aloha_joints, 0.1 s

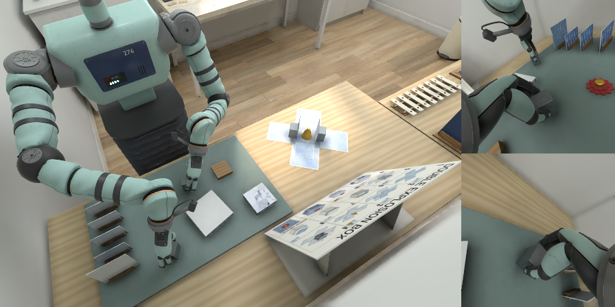R joints 82 27 -80 65 81 -97 125, 614 -105 40, -13 1 -99, 81 -58 -11, 35, tips 12 16 104, 17 63 105, 4 64 105. L joints 22 14 -25 115 53 -91 54, 437 24 39, -10 -36 -93, -94 34 -3, 24, tips 13 -21 104, 19 -57 105, 3 -58 106. Torso joints 239. Base. Camera 881 -9 740, -54 25 -80, 49 87 -7
[0.385, 0.242, -0.433, 2.015, 0.920, -1.594, 0.951, 0.30, 0.013, -0.021, 0.104, 0.019, -0.057, 0.105, 0.003, -0.058, 0.106, 1.432, 0.476, -1.401, 1.133, 1.422, -1.692, 2.175, 0.43, 0.012, 0.016, 0.104, 0.017, 0.063, 0.105, 0.004, 0.064, 0.105, 0.239, 0.000, 0.000, 0.000]

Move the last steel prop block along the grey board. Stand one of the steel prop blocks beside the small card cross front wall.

[0.384, 0.242, -0.433, 2.016, 0.921, -1.594, 0.951, 0.12, 0.015, -0.047, 0.095, 0.017, -0.039, 0.099, 0.004, -0.048, 0.102, 1.432, 0.471, -1.402, 1.126, 1.423, -1.694, 2.174, 0.25, 0.015, 0.040, 0.098, 0.017, 0.047, 0.102, 0.004, 0.055, 0.103, 0.239, 0.000, 0.000, 0.000]
